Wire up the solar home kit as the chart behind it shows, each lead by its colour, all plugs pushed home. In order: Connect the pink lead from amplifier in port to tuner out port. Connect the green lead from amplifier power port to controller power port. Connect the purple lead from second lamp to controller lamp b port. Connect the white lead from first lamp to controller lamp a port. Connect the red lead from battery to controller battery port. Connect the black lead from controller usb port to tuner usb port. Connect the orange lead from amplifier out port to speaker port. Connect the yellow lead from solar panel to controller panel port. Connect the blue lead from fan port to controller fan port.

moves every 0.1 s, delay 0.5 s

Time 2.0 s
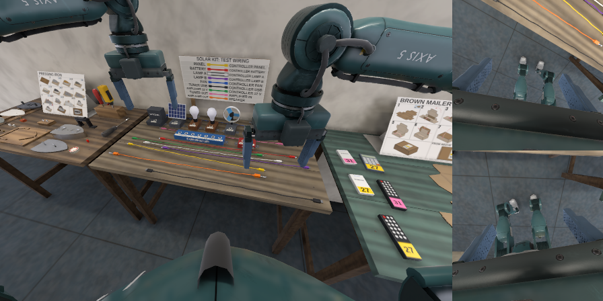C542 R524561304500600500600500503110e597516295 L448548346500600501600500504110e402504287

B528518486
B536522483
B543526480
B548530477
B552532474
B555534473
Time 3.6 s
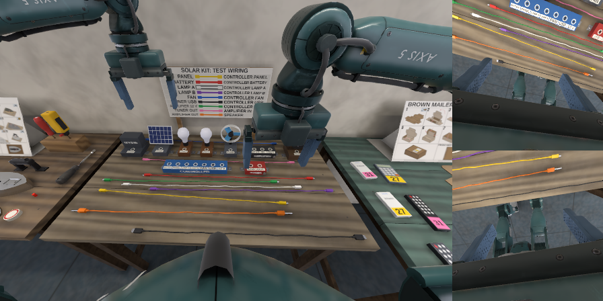C542 R524560304500600500600500503110e597516294 L448547346500600500600500504110e402504287

B507505496
hold
hold
hold
hold
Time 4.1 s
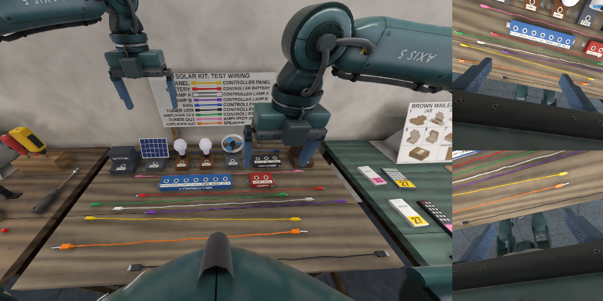C542 R524560304500600500600500503110e597516294 L448548346500600500600500504110e402504287

hold
hold
hold
L501501500
L504502500500499498500
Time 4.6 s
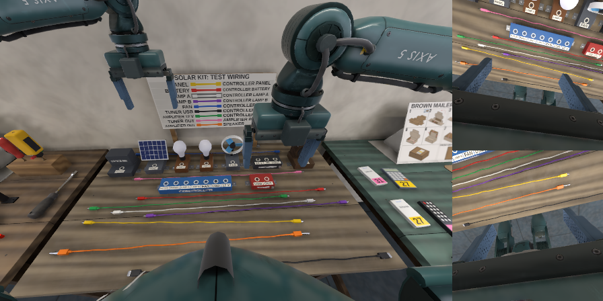C542 R524560304500600500600500503110e597516295 L448547346500600501600500504110e402504287

L510504499499498495500
L516506498499497492500
L521508497498496489500e498504501
L527508496497494486500e497505501
L532508495496491483500e496508502
L538507493494489481500e496510503
L541504491492488478500e495511503
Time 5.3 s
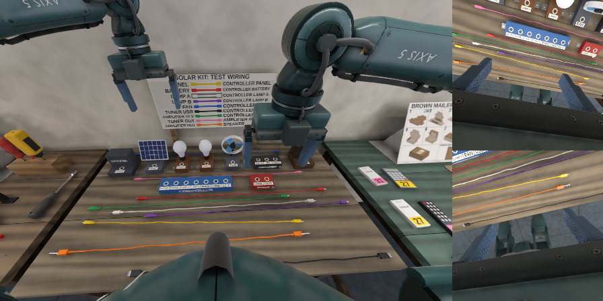C542 R524560304500600500600500503110e597516295 L451549345505600500600495506110e401505287

L545500490489486476500e494513503
L547496490485483474500e494515503
L546491491482480473500e494514502
L545485493478478472500e493517502
L542479495474476471500e492519502
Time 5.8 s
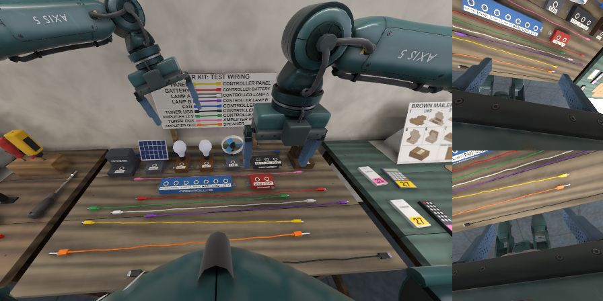C542 R524560304500600500600500503110e597516295 L468553342535594495592467523110e400509288

L537475500468474470500e492519501
L530473506463472470500e491520500
L522474513459472471500e491522500
L514479519455472473500e491522499
L506490524452472476500e492519498
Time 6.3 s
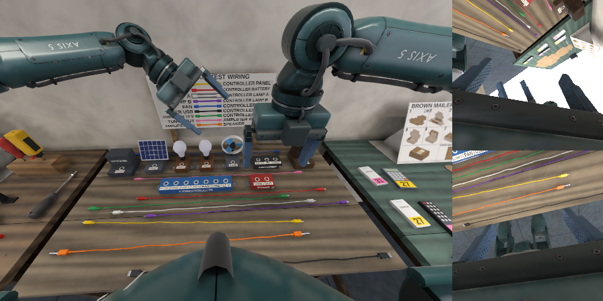C542 R524560304500600500600500503110e597516295 L492548338577563489553446565110e397516290

L501507524452473481500e494514498
L498525520453473487500e496506498
L495541515453473491500
L489552511453472494500
L482561506454470497500
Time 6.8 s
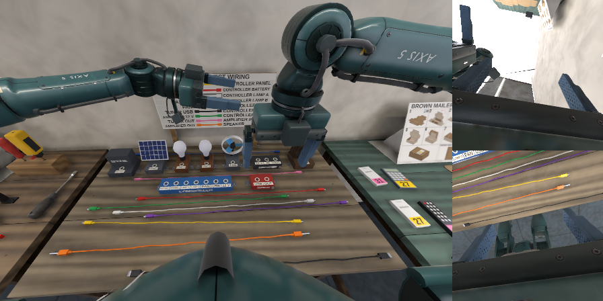C542 R524561304500600500600500503110e597516295 L505536344599513510490502599110e393526290

L474565501456468499500
L467563502462466502500
L459555511471465506500
L453544519478465511500
L450536519482467514500
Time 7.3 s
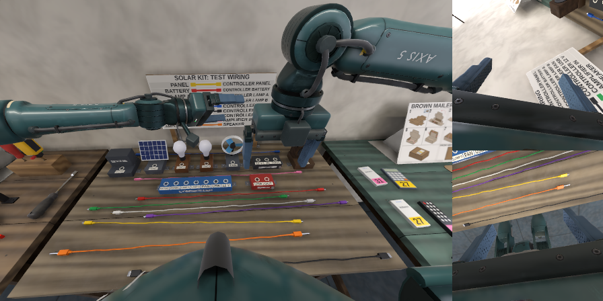C542 R524561304500600500600500503110e597516295 L502555353585521548456578544110e391530289

L448531512484469515500e512493507
L447527503484470516500e511496507
L448522495485471517500e512495507
L452517488486473518500e514494508
L454512483486475517500
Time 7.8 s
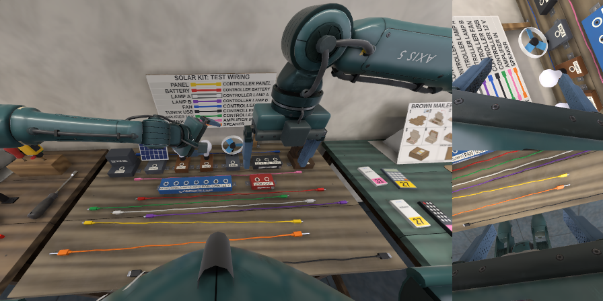C542 R524561304500600500600500503110e597516295 L481584358543561567448577463110e392528290

L458505480486477516500
L463501477487480516500
L469498476488482516500
L473494476489484515500
L477491477490485514500
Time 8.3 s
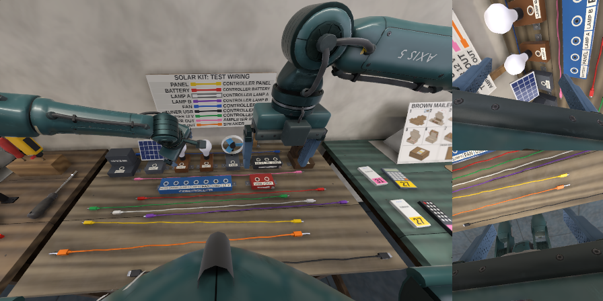C542 R524560304500600500600500503110e597516295 L453597355486583554462546420110e398524293

L481490479490487513500
L484490482491489511500
L487490483493491509500
L491490486494493508500
L493492489495495507500
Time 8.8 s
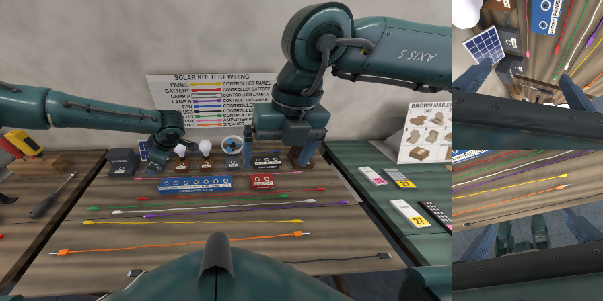C542 R524560304500600500600500503110e597516295 L435597343449583523485518403110e403522296

L495494492496496505500
L497496495498497503500
L499498498
hold
L500500500499500500500
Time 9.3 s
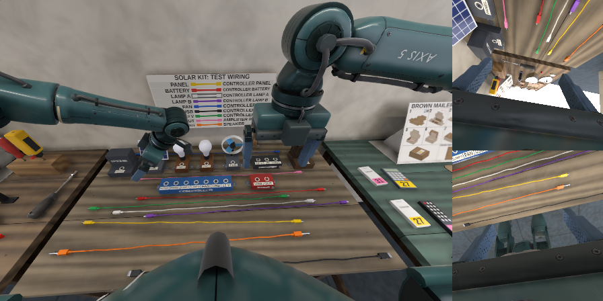C542 R524560304500600500600500503110e597516295 L428591333432573502501503400110e406520297

L500500500
hold
hold
R498500498499501501500
R495501496498501503500
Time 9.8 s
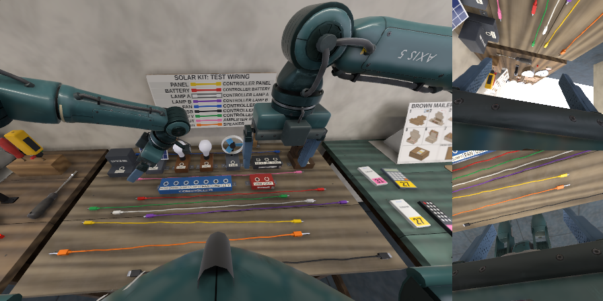C542 R524560304500600500600500503110e597516295 L427590331429571497504500400110e407520297

R492501493496502505500e501500499
R489501491494504507500e502499498
R485501489492505509500e503500498
R481500486490507511500e502502499
R478497484489509512500e503502499
R476494482486510514500e504503498
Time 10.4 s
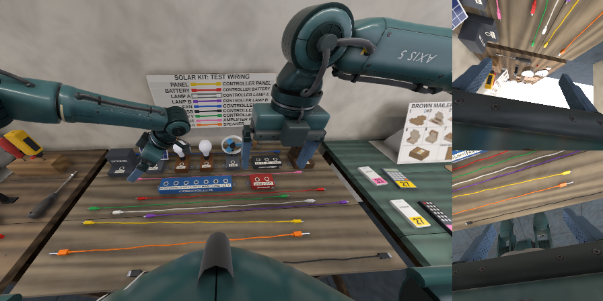C542 R523561303497600498600503502110e597516295 L427590331429571497504500400110e407520297

R473491481484512515500e505502497
R470487482482514516500e505502497
R468482484480516517500e505502497
R467477487478519518500e506503497
R467471492476521518500e507503496
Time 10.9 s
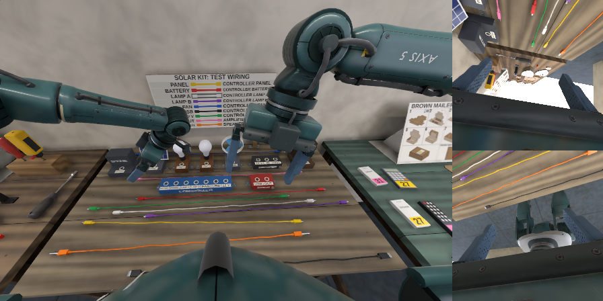C542 R513560296477596483597521487110e598517294 L427590331429571497504500400110e407520297

R468467498473523518500e507503496
R469463507470526518500e507504496
R472461516468528518500e507505496
R478462527467529517500e507504495
R484464537465531516500e507504495
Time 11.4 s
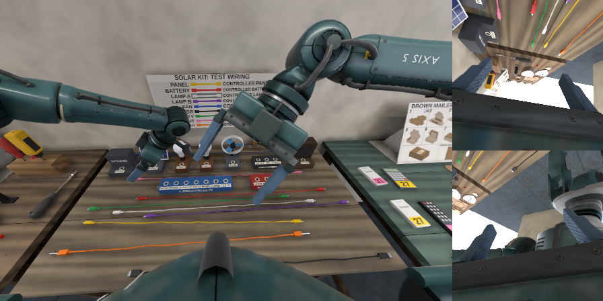C542 R496551288441572464577538449110e601518293 L427590331429571497504500400110e407520297

R490468547463533516500e508505495
R498476555462533515500e507505495
R507486562461534514500e507505495
R516495567460536513500
R525507567460536512500
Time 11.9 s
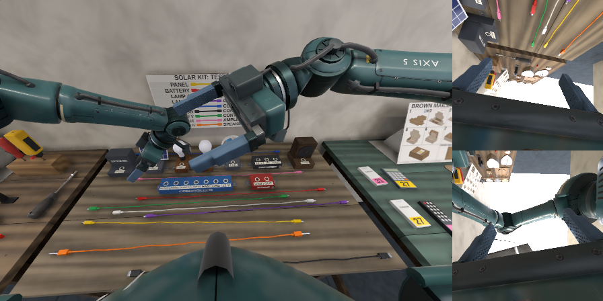C542 R481531296407528475529512405110e604519290 L427590331429571497504500400110e407520297

R533517565459537512500
R539528560458537512500e503505498
R542538552459537510500e503506500
R545548544461537508500e499505503
R548557535464536504500
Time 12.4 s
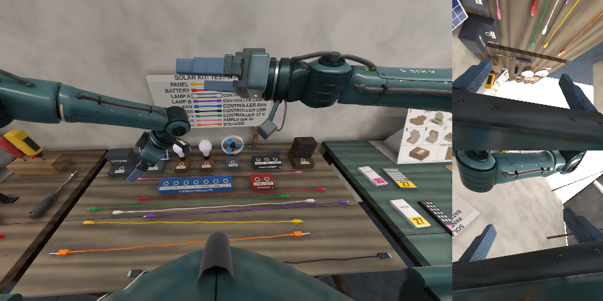C542 R485522328405502530474443422110e607521288 L427590331429571497504500400110e407520297

R551567527467536498500
R552572518471534492500
R553575509473531486500
R553571500475527482500
R553564492477524479500
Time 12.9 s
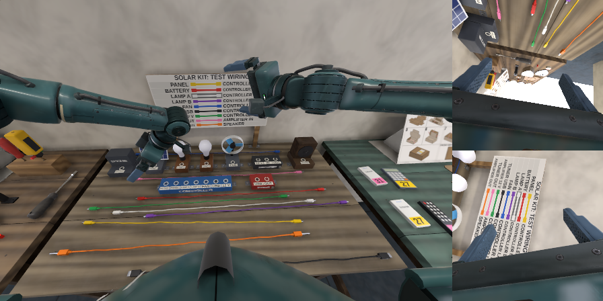C542 R507542356441528576464407507110e609523287 L427590331429571497504500400110e407520297

R552555484478522478500
R548545479479520478500
R544536476481518478500
R539527475483515479500
R534519475485513482500
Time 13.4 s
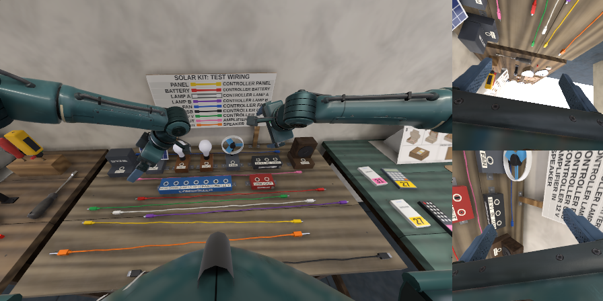C542 R536580362497573568471434570110e604526292 L427590331429571497504500400110e407520297

R529513477487511484500
R524508480488509485500
R519505482490508487500
R515502485492506490500
R512501489494505492500
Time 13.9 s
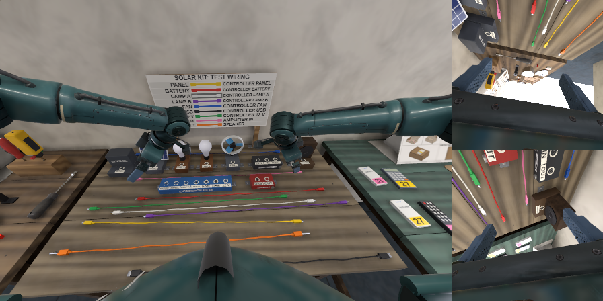C542 R560600349546583531482474595110e597529298 L427590331429571497504500400110e407520297

R508500492495503494500
R504500495497502496500
hold
hold
hold
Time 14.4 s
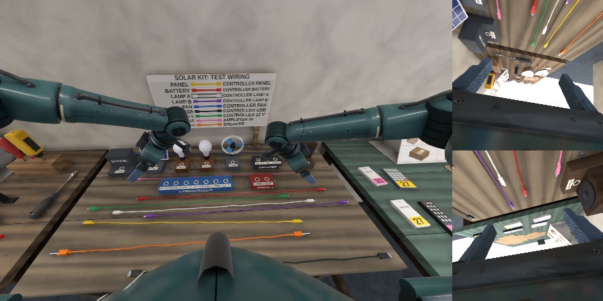C542 R571604339567574507493496600110e593531301 L427590331429571497504500400110e407520297

R500505506500500500460 L497507505500500500460
R500510513500500500460 L492515511500500501460
R499517521500500500460 L487526518500500502460
R498523527500499501460 L484534524500500502460
R498526530500499500460 L481538527500500503460
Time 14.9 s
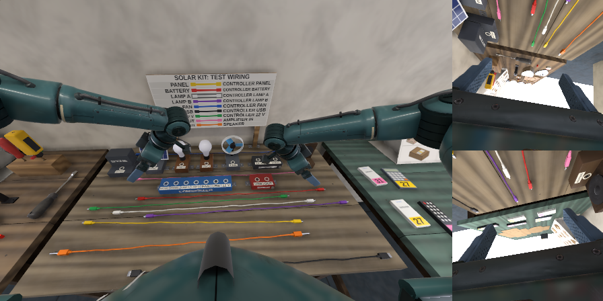C542 R573604337571571503496500600110e591532302 L427590331429571497504500400110e407520297

R499526531501499500460 L481539528500500503460
R499526532501499501460e475517509 L481539528501500503460
R498526531500499501460 L482539528501500502460
R498526528500499500463 L482538526500501502465e514538504
R499525523 L484536522500501502500e515539503
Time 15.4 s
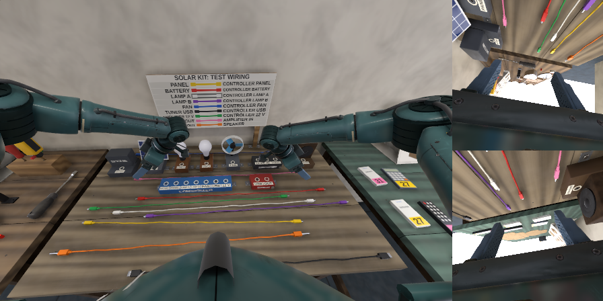C542 R573612347571571503496501600079e587537305 L421602340427569496505499400078e409527300

R499519515 L490528515e512529500
R499513507 L496518508e506521499
R500506503 L499508503e500512498
Le500504500
hold
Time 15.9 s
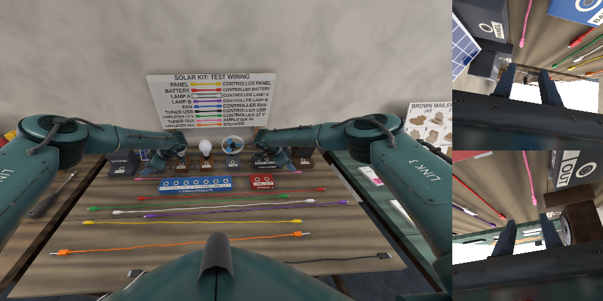C542 R573626363571571503495501600034e573548310 L411623354424565495505499400033e417545304

L500500500
R502500500502500500500 L499501500500500500506
R513504500507501501500 L494502500500502500500
R525508500512501501500 L489504499500504500500
R533511501516501501500 L483505499500506500500
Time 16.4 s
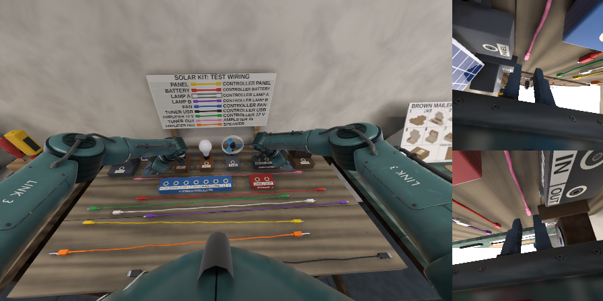C542 R572631366571571504495500600019e567553310 L409630357424565496505500400020e420555304

R532512501516501501500e533504488 L480507499500507500500
R523512500511500501500e523509490 L479508499500507500500e478504491
R512511500505500501500 L480508499500507500500
R505511501 L484509499500505500500
R503510500499500500500 L489508500501503500500
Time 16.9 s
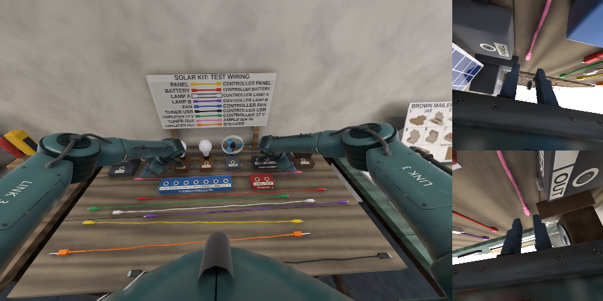C542 R580633366570570512495487599019e573552309 L406631357424565499501500400026e418554303

R501507499493500499500 L495508501
R500503498487500499500 L497508500
R501503497484500499500 L499509500
R501502496484500499500 L499508500
R500504497489500500500 L499507500
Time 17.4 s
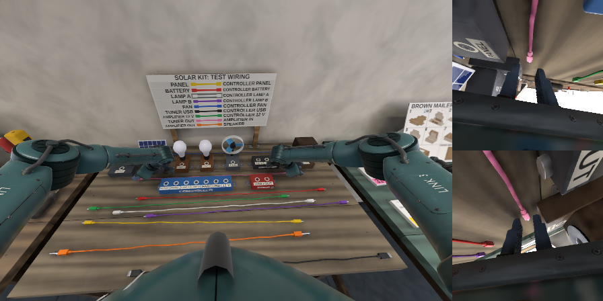C542 R589639367570569521496474597019e583556305 L396635357424565508490500401026e409556299

R500505498495500500500 L499506501
R500505499
hold
hold
L500504501
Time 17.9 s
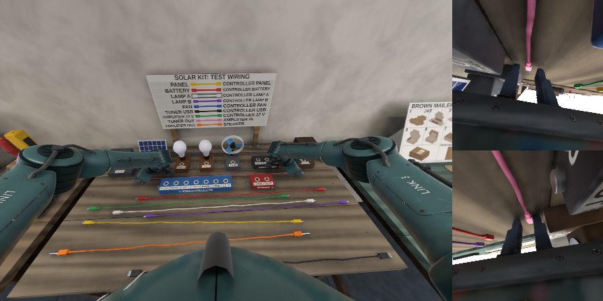C542 R589640366571571505496497600019e577559307 L395640357424565509489500401026e409558299

L500506501
hold
hold
R498504499 L500504500
R497502499499500501481 L500502500500501499473
hold
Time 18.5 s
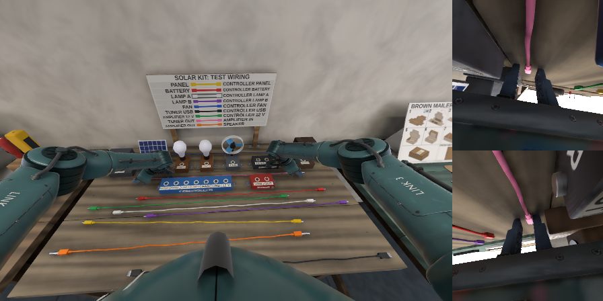C542 R589640366571570503496499600019e574561307 L394641357424564508489500401027e410560299

R498502499500500501500
R499502499 L500502501500500500500
hold
hold
R499501499 L500501500
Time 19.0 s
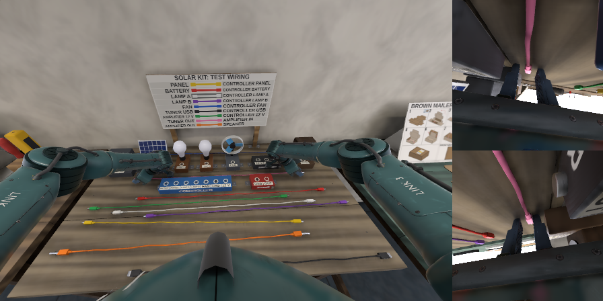C542 R589640366571570503496500600016e574561307 L394641357424564509489500401024e410560299

R498497499 L502496500
R496491500 L505490500500500499500
R494482501501501503500 L514480500500499496500
R492478502502502506500 L525476499501498493500
R493478502503503509500 L537474499502497490500
